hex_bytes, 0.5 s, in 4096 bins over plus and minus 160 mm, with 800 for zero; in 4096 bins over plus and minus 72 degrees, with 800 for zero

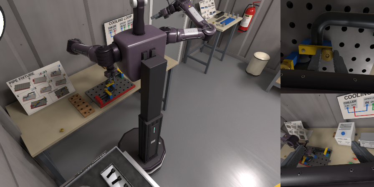R 120 559 1464, -85 50 16, 36 33 87, 110. L -252 1029 1210, 0 100 0, 74 0 68, 27. Base. Camera 1126, 0 70 71, 100 0 0

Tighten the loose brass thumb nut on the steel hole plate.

80080080080080080000080080580380B7FCEAAFFF800800800
